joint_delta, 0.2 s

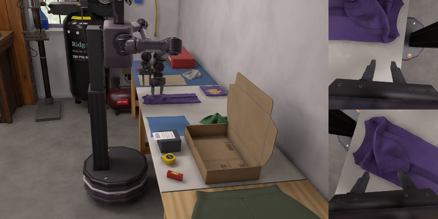R joints 94 15 -118 117 -63 -7 66, 314 -32 70, -3 1 -100, 85 53 -2, 70. L joints 93 58 -125 140 -54 -20 72, 259 146 82, 0 -21 -98, -100 0 0, 37. Torso joints 769. Base. Camera 10 -1992 902, 16 89 -43, 99 -16 4

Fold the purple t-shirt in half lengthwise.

R489530503531500473572490 L497486502496497496512500 B500500500
